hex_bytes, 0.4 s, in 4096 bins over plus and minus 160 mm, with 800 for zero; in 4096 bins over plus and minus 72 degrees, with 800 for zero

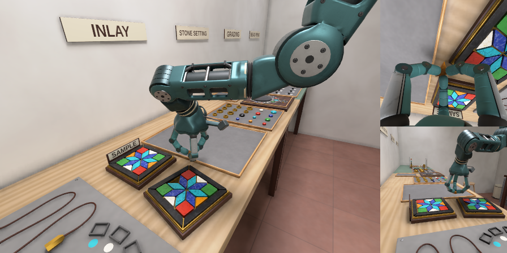R -14 308 467, -5 100 6, -77 0 -64, 13, tips 0 -15 137, 12 7 136, -13 7 137. Base. Camera 352, -2 41 91, 100 5 0

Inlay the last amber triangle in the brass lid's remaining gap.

8548BF8088067F7645FFF800800800800800800800800800800800800
